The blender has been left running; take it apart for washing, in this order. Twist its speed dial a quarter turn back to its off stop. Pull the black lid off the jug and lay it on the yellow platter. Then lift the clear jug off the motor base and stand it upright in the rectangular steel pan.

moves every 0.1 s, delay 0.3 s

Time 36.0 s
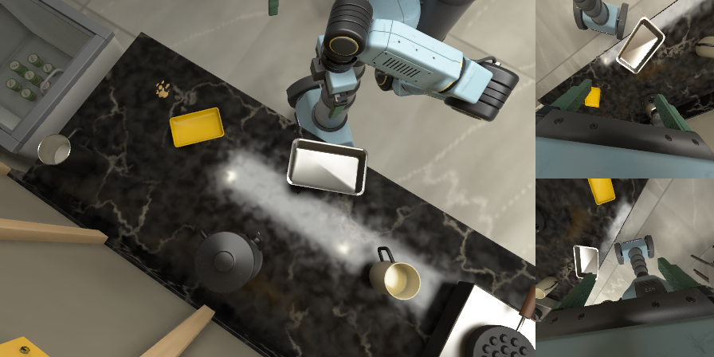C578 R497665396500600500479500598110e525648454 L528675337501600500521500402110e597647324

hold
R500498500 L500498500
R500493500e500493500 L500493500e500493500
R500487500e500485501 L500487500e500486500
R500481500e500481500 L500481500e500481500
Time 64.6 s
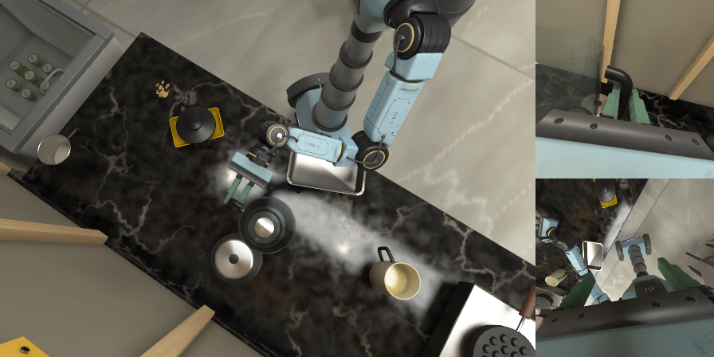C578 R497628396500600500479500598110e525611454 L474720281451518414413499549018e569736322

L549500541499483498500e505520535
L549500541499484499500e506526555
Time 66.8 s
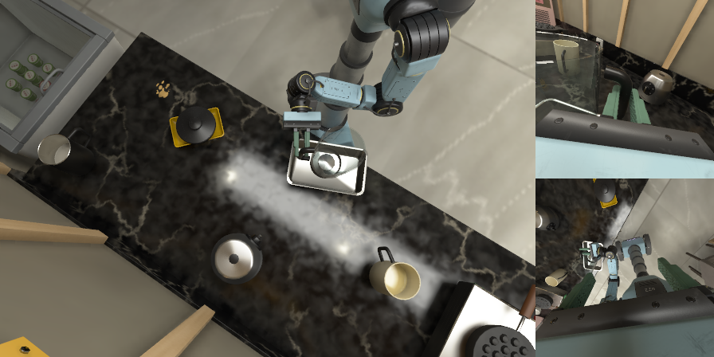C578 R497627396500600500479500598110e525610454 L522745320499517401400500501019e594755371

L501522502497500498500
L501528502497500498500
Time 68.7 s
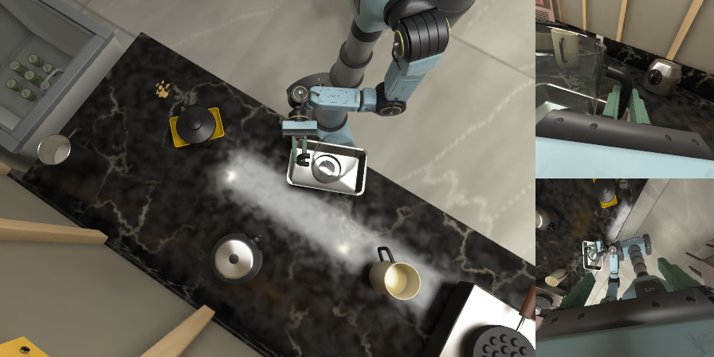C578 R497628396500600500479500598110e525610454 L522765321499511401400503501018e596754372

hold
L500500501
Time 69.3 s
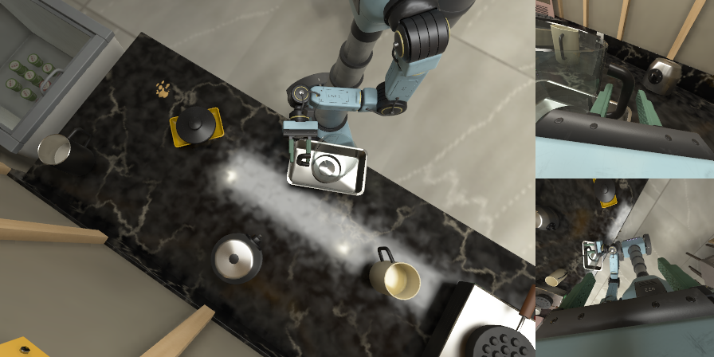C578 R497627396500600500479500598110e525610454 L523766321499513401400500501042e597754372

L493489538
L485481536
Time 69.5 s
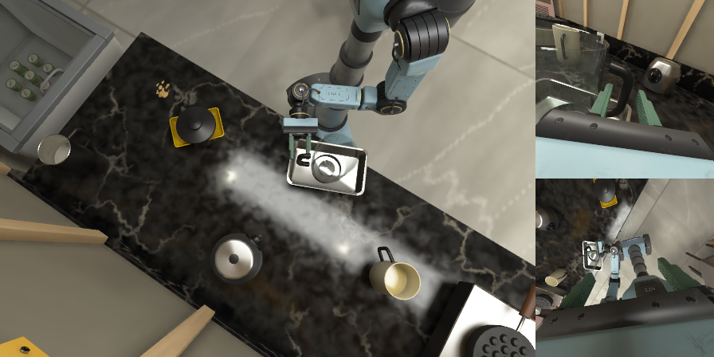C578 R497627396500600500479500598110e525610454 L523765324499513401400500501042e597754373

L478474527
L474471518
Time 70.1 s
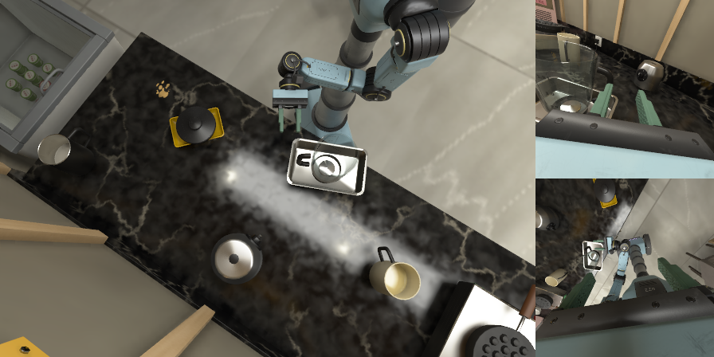C578 R497627396500600500479500598110e525610454 L513752344499513401400500501042e587754384

hold
L500500500
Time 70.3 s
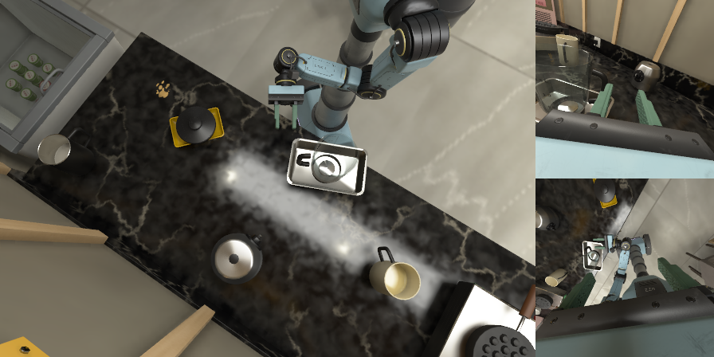C578 R497628396500600500479500598110e525610454 L511751345499513401400500501042e583754386

hold
hold
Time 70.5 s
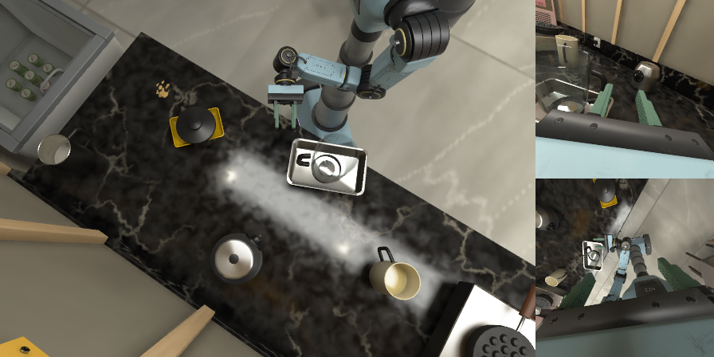C578 R497627396500600500479500598110e525610454 L510750345499513401400500501042e583754386

hold
hold
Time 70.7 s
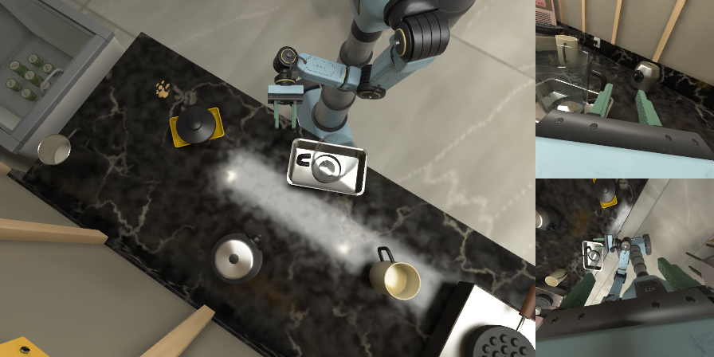C578 R497627396500600500479500598110e525610454 L510750345499513401400500501042e583754386

hold
hold
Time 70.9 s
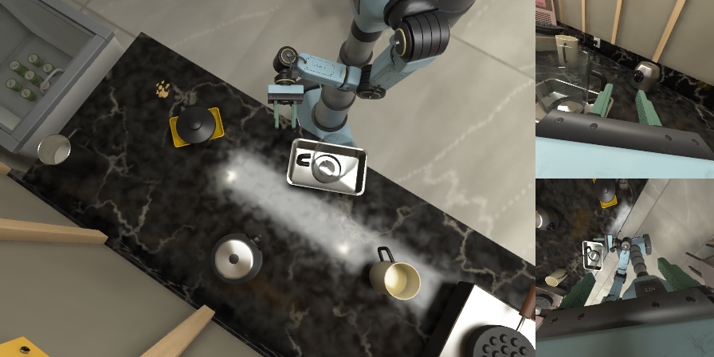C578 R497627396500600500479500598110e525610454 L510750345499513401400500501042e583754386

hold
hold
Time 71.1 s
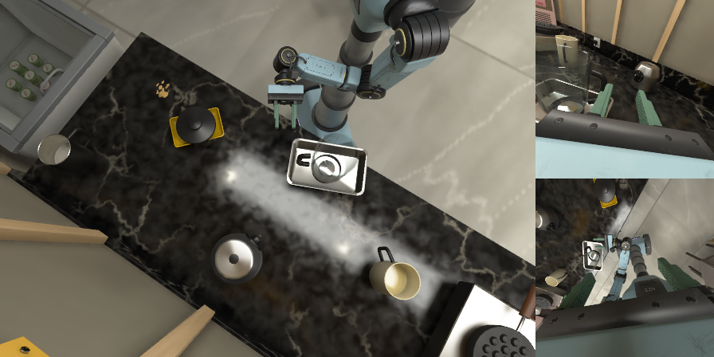C578 R497627396500600500479500598110e525610454 L510750345499513401400500501042e583754386

done
